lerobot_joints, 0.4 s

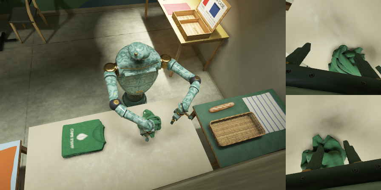R joints 95 9 -102 60 -114 95 28, 573 -59 943, -1 -1 -100, -9 -100 1, 50. L joints 98 39 -88 88 -126 113 42, 533 214 1031, 0 0 -100, 49 -87 0, 110. Torso joints 342. Base. Camera 945 -298 2293, -47 20 -86, 27 96 8
{"right_j1.pos": 94.8, "right_j2.pos": 8.7, "right_j3.pos": -101.5, "right_j4.pos": 60.4, "right_j5.pos": -114.4, "right_j6.pos": 95.1, "right_j7.pos": 28.0, "right_grip.pos": 46, "left_j1.pos": 97.8, "left_j2.pos": 38.7, "left_j3.pos": -88.4, "left_j4.pos": 88.4, "left_j5.pos": -126.1, "left_j6.pos": 112.5, "left_j7.pos": 42.1, "left_grip.pos": 100, "t1.pos": 341.8, "forward.pos": 0.0, "left.pos": 0.0, "turn_left.pos": 0.0}

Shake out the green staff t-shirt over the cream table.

{"right_j1.pos": 86.3, "right_j2.pos": 4.0, "right_j3.pos": -102.3, "right_j4.pos": 55.0, "right_j5.pos": -117.4, "right_j6.pos": 88.2, "right_j7.pos": 36.5, "right_grip.pos": 45, "left_j1.pos": 97.8, "left_j2.pos": 38.8, "left_j3.pos": -88.4, "left_j4.pos": 88.4, "left_j5.pos": -126.1, "left_j6.pos": 112.5, "left_j7.pos": 42.1, "left_grip.pos": 100, "t1.pos": 341.8, "forward.pos": 0.2, "left.pos": 0.0, "turn_left.pos": 0.0}
